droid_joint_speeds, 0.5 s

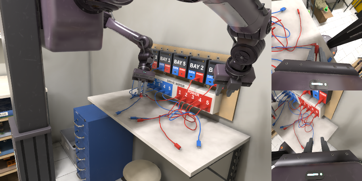R joints 81 99 -96 109 -44 18 59, 453 -393 241, 44 43 -79, 71 -71 0, 27. L joints 78 24 -107 82 -57 29 32, 396 -7 127, -44 -45 -78, -83 53 16, 15. Torso joints 861. Base. Camera -198 -737 453, 58 75 -31, 80 -59 5

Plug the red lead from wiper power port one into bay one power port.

[0.00, 0.00, 0.00, -0.01, 0.00, 0.00, 0.00, 0.76, -0.23, 0.52, 0.42, 0.67, 0.29, -0.72, 0.98, 1.00, 0.000, 0.000, 0.000, 0.000]
